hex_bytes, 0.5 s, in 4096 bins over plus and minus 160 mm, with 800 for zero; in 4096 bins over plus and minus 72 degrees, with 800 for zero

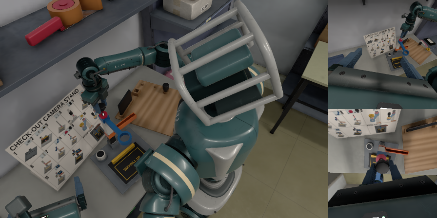R -267 711 583, -1 100 1, 38 0 93, 36. L -261 501 164, -42 50 76, 90 14 41, 110. Base. Camera 1039, -1 78 62, 100 1 0

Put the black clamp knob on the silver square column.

8007ED80E80C8047F3BDF800800800800800800000800800800
